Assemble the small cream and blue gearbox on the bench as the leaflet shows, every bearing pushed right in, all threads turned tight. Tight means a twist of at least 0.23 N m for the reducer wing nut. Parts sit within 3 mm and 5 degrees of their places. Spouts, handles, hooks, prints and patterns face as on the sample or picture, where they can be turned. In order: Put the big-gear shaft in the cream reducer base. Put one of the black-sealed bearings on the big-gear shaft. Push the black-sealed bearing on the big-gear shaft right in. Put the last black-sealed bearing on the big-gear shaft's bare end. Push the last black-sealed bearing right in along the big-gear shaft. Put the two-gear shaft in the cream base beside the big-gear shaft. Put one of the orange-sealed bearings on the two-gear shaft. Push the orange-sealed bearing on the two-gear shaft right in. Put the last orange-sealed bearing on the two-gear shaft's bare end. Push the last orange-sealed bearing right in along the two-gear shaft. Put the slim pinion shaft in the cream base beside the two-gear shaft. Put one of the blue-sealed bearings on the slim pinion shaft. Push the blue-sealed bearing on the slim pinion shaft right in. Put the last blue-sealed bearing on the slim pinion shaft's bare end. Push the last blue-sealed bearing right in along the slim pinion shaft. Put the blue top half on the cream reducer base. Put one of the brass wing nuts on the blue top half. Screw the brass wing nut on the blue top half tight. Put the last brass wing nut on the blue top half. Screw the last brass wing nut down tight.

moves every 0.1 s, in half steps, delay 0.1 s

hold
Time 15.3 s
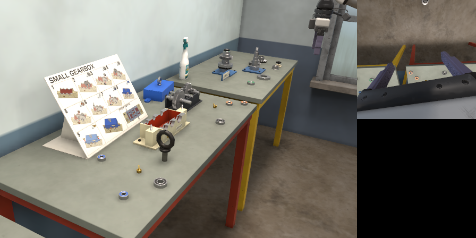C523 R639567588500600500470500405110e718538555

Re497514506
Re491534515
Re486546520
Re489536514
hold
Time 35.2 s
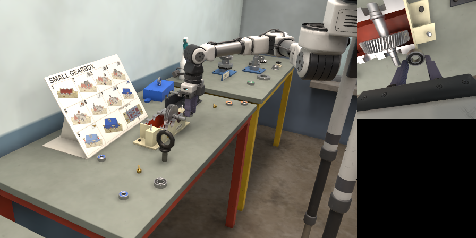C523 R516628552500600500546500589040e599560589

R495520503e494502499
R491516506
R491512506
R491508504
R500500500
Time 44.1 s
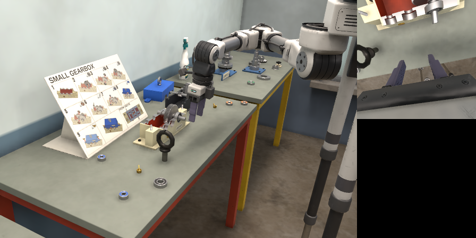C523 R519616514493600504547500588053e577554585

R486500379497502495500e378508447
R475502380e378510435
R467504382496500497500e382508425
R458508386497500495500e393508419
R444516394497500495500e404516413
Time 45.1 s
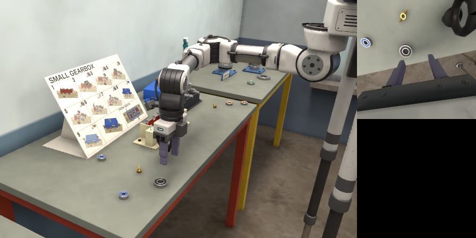C523 R494629460501600500548499588053e527563544

R469550482
R489536496
R498518502
hold
R500500502
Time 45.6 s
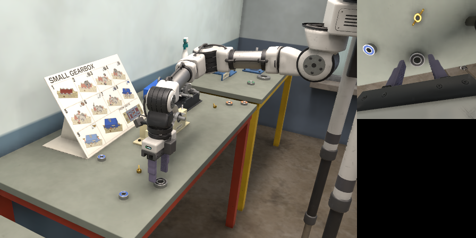C523 R490637457501600500548500588053e525568541

hold
hold
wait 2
R498500502
hold
hold
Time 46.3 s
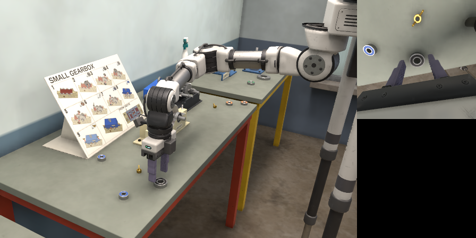C523 R490637457500600500548500588053e526568541

hold
R500510498500502500500
R502520498502502500500
R502526500
R500524500
hold
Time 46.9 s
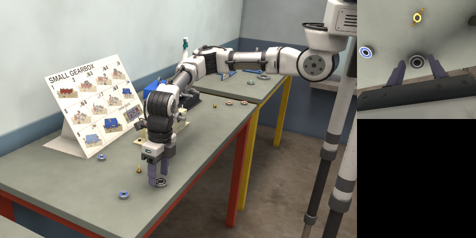C523 R490641457500600501549499587053e526570540

R500504500
hold
hold
R500500500500500500497
R500500500500500500496
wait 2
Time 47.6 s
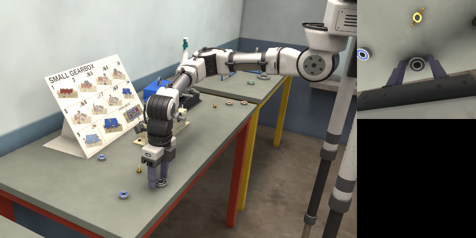C523 R490642457500600501549499587049e526570540

R500500500500500500497
hold
R500500500500500500497
hold
R500500500500500500497
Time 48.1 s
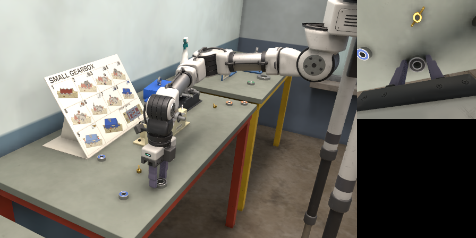C523 R490642457500600501549499587043e526570540

hold
R500500500500500500497
hold
R500498500
R500488500e498488500
R498474502e498480502
R490456512e501474508
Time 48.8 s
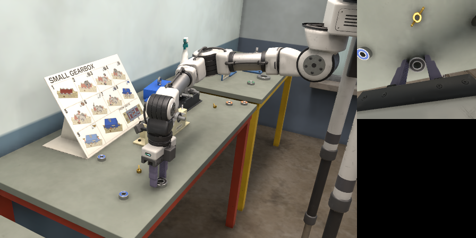C523 R490640457500600501549499587040e525568540

R481442527e507472520
R464432552e514462533
R450430572e519464538
R445438589e525464543
R447448598500498500500
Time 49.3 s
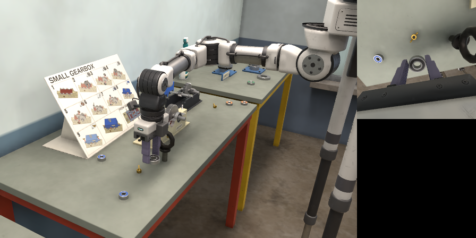C523 R481624470500600501549499587040e529559549

R456458606
R465468613
R476480620e543488555
R481486623e547486551
R490492622e550492550
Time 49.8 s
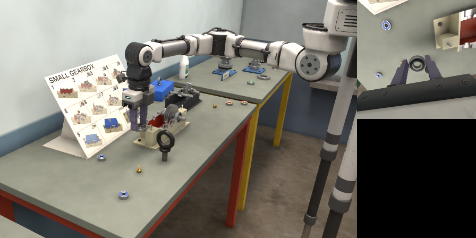C523 R471615500500600500548499588040e540555562

R496498623500498500500e549498546
R501500624e551502544
R508500623e555498543
R518500621e557496541
R528498621502500500500e560496540
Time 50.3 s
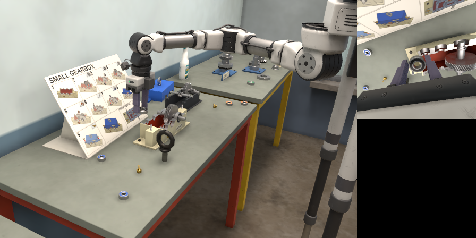C523 R471615534500600500547500588040e555555574

R542500615e570502541
R551504609e572504538
R550518593500498500500e567506533
R541534573
R525538541
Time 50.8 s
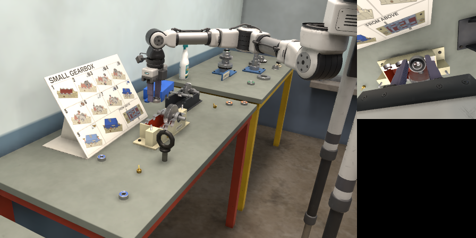C523 R482618563500600500546500589040e572557583

R510536514
R500530502
R498526500
R498522502
R496518501
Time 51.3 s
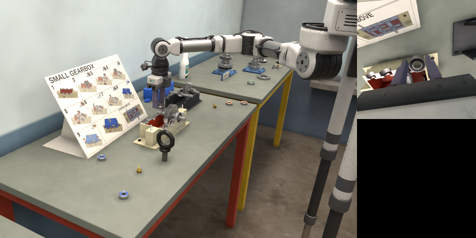C523 R484626566500600500546500589040e573561584

R498520500
R502522498
R507520497
R511516494
R511510494e509498504
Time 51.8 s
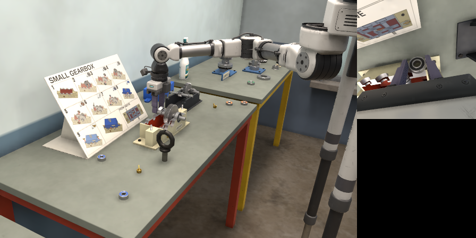C523 R484631566500600500546500589040e574564584

R507506495
R497498493
R490492488
R480484476
R475480469
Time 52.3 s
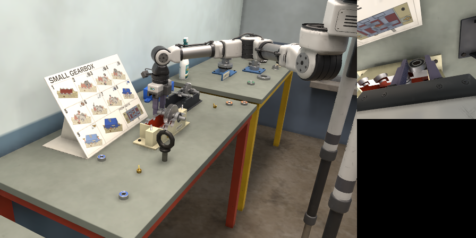C523 R484632564500600500546500589039e571563583

R479484470
R488490479
R494494489
hold
hold
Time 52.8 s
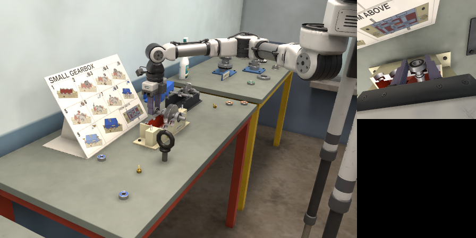C523 R480629558500600500546500589039e568563581

hold
R504500499500500500490
R507498497500500500490
R509498498500502500490
R509498496
R509500496
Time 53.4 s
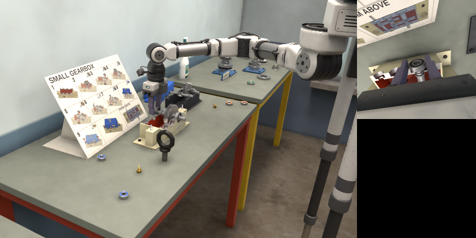C523 R481628557500600500547500588039e569563582

R509500496
R509500496
hold
hold
R505502497498500498510
R504502499498500498507
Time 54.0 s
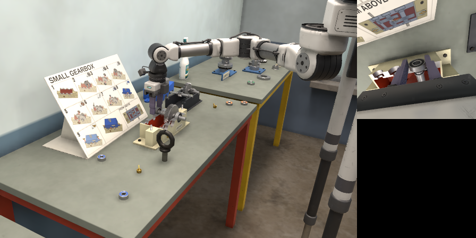C523 R482628557499600501547500588038e570563582

R502502498
hold
hold
R500502500499500496500
R491502504494500489500
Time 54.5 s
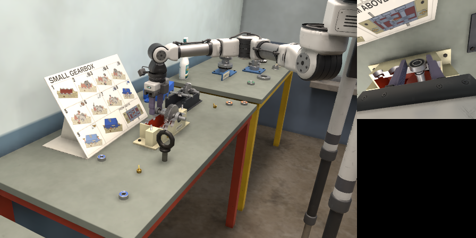C523 R482629557500600500546500589045e569563582

R482502509489500482500e459494480
R486502508492500486500
hold
hold
R500500500500500500500
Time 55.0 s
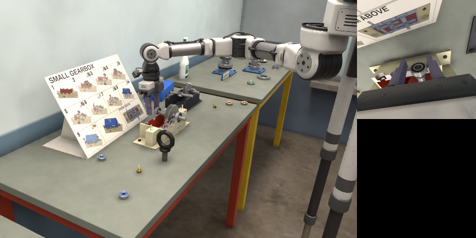C523 R480629558509599495546500589045e563562579

R500500500500500500471
hold
R500500498
hold
hold
hold
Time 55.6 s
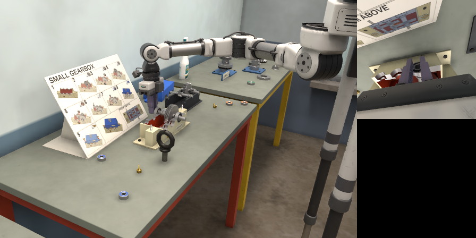C523 R480629558509599495546500589016e563562579

R502500498
R509500496
R513500494
R516502493
R521504488
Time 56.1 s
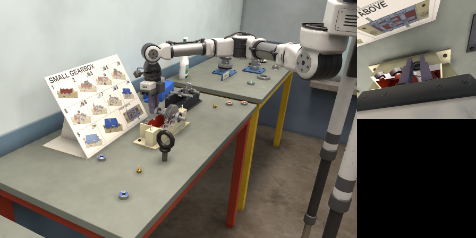C523 R481629557508600496547500588016e565562580

R525504486
R527506485
R530506483
R532508481
hold
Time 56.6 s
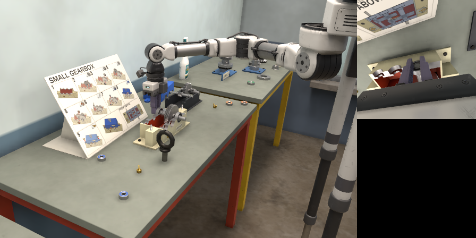C523 R482629557504600497547500588016e568563581

R532508481
hold
hold
R514504492
R498502500
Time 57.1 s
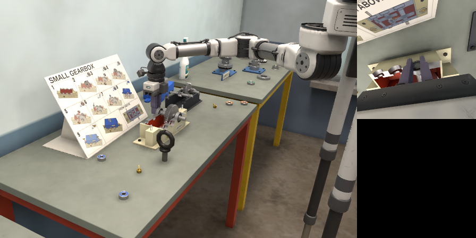C523 R482629557505600497547500589016e568563581

R494502501
R496500501497500493500
hold
hold
hold
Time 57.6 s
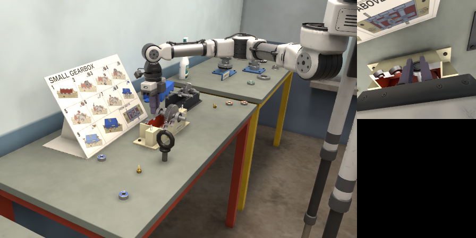C523 R482629557510599495546500589016e565563580

hold
R498488502500500500513e496488499
R495472505e494480499
R497456516500502500500e504474503
R506450534500508500500
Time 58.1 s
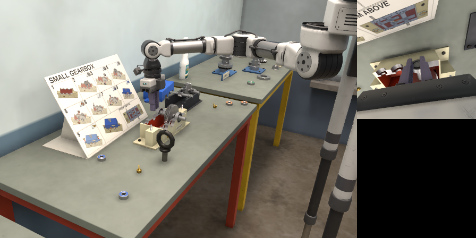C523 R481623558510599495547500588019e564560580

R524454568502528500500
R541464597506548501500e554480524
R552476613508566499500
R554482616508576501500
R555488618506580501500
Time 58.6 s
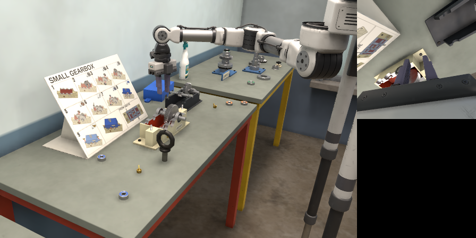C523 R491614584507600497582496557029e578555586

R555488618506582501500
R555490618508582503500
R555490618508580503500
R555492618506580503500
R556496616504576503500
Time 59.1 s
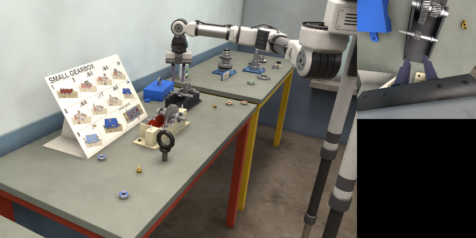C523 R506612616502600499599497483029e591556588

R550508605504558503500
R543520589502536502500
R525530553502518500500
R508530522e500482502
R499518504e500476500
